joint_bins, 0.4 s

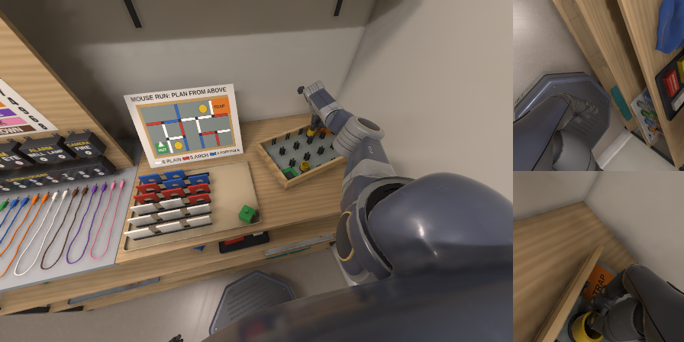R joints 39 78 -77 19 45 -71 73, 604 -588 912, 1 11 -99, 5 -99 -11, 0, tips 15 39 125, 24 51 126, 6 52 125, -10 41 61, -21 41 55. L joints 1 -24 61 66 54 -98 -1, 99 250 686, 6 -99 -14, -40 -15 90, 96, tips 15 12 123, 21 -106 124, 4 -106 125, -13 -107 122, -28 -104 102. Torso joints 612. Base. Head -25 52. Camera 101 -33 1466, 55 -26 -79, -42 -91 0

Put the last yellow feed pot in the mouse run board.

125 127 129 121 128 132 125 0 128 128 128 128 128 128 128 128 128 128 128 128 128 128 128 128 128 128 128 128 128 128 255 128 128 128 128 128 128 128 128 128 128 128 128 128 128 128 128 128 128 128 128 128
